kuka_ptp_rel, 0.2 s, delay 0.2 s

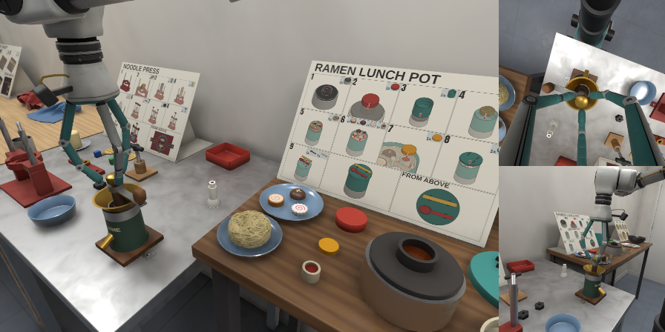R joints 80 21 -107 134 69 -83 36, 316 45 170, 0 0 -100, 17 99 0, 35, tips 0 -24 200, 21 12 200, -21 12 199. Torso joints 485. Camera 85 -437 441, 72 51 -47, 58 -81 0

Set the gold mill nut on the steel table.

PTP_REL {A1 -1.63, A2 0.08, A3 1.26, A4 -0.27, A5 -0.44, A6 -1.48, A7 15.47}
GRIP(22.9)
SET_thumb({thumb_x 0.0, thumb_y 3.0, thumb_z 0.0})
SET_index({index_x -2.8, index_y -2.1, index_z 0.0})
SET_middle({middle_x 3.0, middle_y -1.5, middle_z -0.4})
SET_torso({t1 1.3})
